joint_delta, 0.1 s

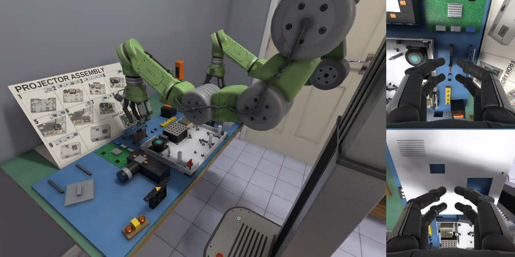R joints 9 -25 88 49 122 145 -69, 472 -258 129, 1 0 -100, -100 -4 -1, 14, tips 18 -15 146, 18 15 146, -18 16 146, -18 -15 146. L joints -4 14 45 53 59 -147 -116, 581 166 109, 0 0 -100, 100 2 0, 20, tips 18 18 147, 18 -18 147, -18 -18 147, -18 18 146. Torso joints 690. Base. Camera 50 623 506, 43 -73 -53, -84 -55 6

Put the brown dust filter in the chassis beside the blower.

R500500500500500500500501i500500500m500500501r500500500 L500503484507488514486501t500501501i500500500m500500500r500500500 B500500500
